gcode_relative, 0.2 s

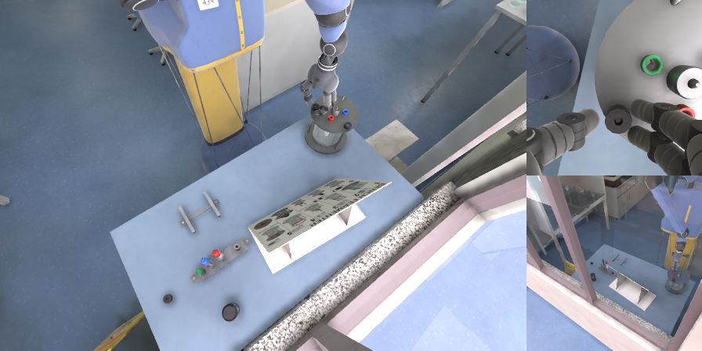R 539 154 194, -1 0 -100, 97 23 0, 30, tips 0 -27 177, 15 25 178, -15 25 178. Base. Camera 962 -373 922, -35 24 -90, 55 83 0

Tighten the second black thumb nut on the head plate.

G91 G1 X0.3 Y0.9 Z1.0 A0.0 B0.0 C-0.6 S20.3
M100 (thumb) 0.0 2.5 0.0
M100 (index) 0.0 -2.0 0.0
M100 (middle) 0.0 -2.4 0.0
